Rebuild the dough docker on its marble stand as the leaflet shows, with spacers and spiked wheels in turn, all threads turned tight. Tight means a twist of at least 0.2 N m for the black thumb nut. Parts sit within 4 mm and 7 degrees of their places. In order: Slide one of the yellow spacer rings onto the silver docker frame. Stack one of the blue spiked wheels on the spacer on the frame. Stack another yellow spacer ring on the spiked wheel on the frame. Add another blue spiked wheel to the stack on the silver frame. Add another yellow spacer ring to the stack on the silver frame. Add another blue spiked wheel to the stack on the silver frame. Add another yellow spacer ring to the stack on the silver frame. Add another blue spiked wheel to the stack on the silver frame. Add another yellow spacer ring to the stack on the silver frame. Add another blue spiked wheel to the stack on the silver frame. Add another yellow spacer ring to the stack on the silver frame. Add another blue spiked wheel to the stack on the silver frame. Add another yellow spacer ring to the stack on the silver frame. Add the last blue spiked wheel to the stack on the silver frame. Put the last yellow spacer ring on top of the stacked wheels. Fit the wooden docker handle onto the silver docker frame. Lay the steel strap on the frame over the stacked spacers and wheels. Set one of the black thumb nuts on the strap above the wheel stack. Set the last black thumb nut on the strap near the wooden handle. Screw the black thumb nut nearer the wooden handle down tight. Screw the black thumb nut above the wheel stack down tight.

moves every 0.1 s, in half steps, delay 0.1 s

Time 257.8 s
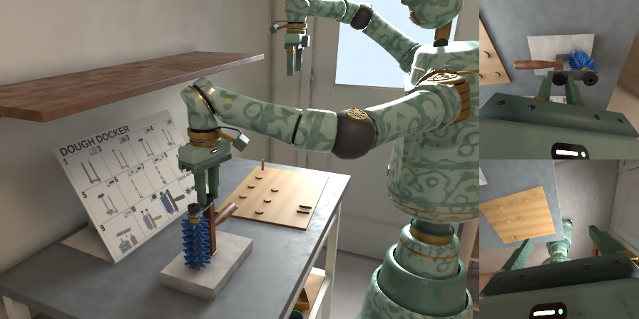C521 R547549588499600500536500593110e611503621 L481594438501600500421501439025e551552420

L500498500500612500500
L500498500500614500500
L502498500500614502500
L502498500500614502500
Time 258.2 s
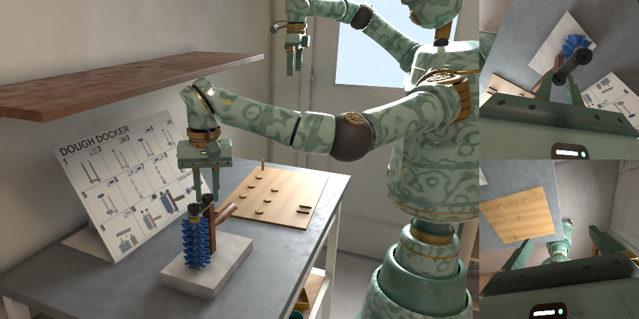C521 R547549588499600500536500593110e611503621 L481594438501600500401501515025e551555421

L500498500500614500500
L500496500500612500500
L500496500500612500500
L502496500500614500500
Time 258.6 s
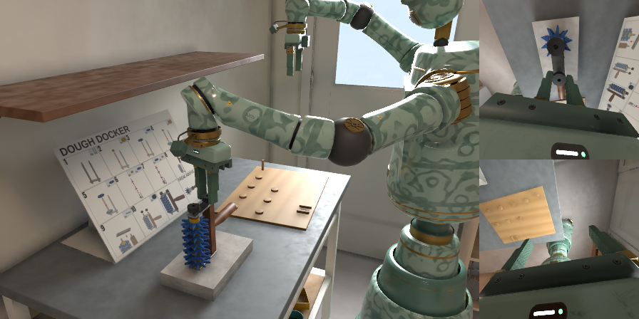C521 R547549588499600500536500593110e611503621 L481594438500600500443500582025e550557422

L502498500500614500500
L502496500500612500500
L500496500500612500500
L500496500500614500500
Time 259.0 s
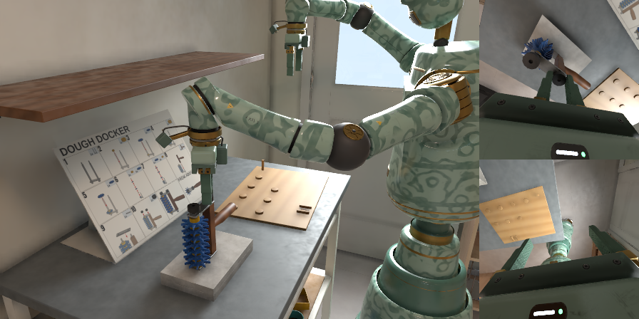C521 R547549588499600500536500593110e611503621 L481595438500600500521500598025e550560423

L502496500500614500500
L502496500498588500500
L502496500498544500500
hold
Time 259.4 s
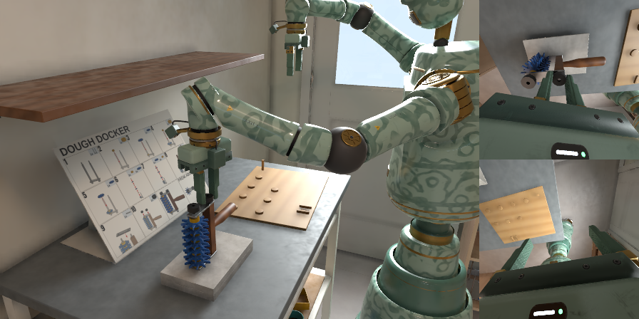C521 R547549588499600500536500593110e611503621 L481595438500600500573500568025e549562425

L502496500500502500500
hold
hold
L502496500500500500510
L502496500500500500508
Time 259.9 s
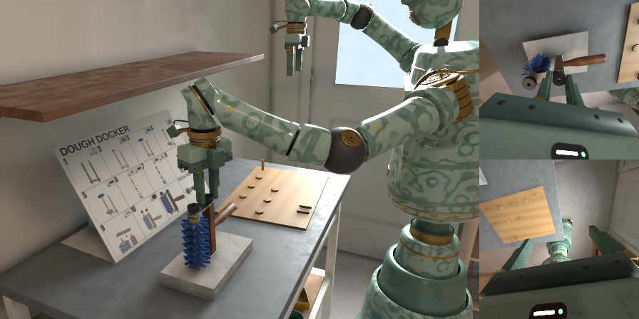C521 R547549588499600500536500593110e611503621 L481594438500600500574500568035e549562425

hold
L500500498
L500500498500474500500
L500500500500432502500
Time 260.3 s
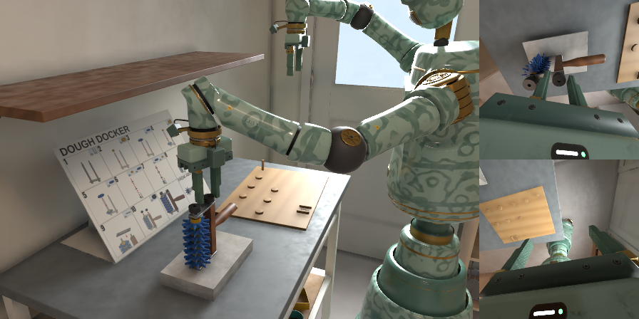C521 R547549588499600500536500593110e611503621 L481594438500600500573500569033e549562425

L502498500500400502500
L502498500500388502500
L502498499500386500500
L502500500500388500500
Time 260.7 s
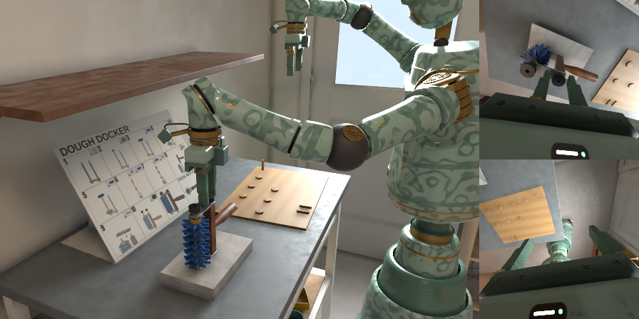C521 R547549588499600500536500593110e611503621 L481594438500600500510500599033e550559423

L500500500500388500500
L500498500500386502500
L502498499500386502500
L502500499500386502500
